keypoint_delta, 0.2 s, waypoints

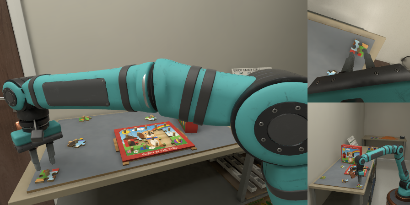R -333 339 421, 0 100 0, -64 0 -76, 28. Camera 400, 0 31 95, 100 -1 0

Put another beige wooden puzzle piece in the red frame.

R500510500
